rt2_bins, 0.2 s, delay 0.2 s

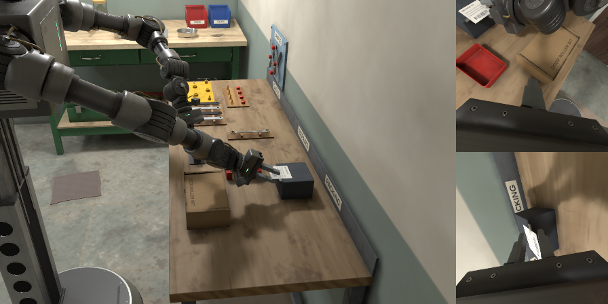R 782 -126 933, 90 -4 -44, -44 2 -90, 24. L 532 18 990, 25 -59 -77, -92 -38 0, 0. Base. Camera 428 -1270 1742, 14 84 -52, 99 -16 1

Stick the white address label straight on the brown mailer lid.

0 128 128 128 125 129 128 255 128 128 128 128 128 128 255 128 128 128
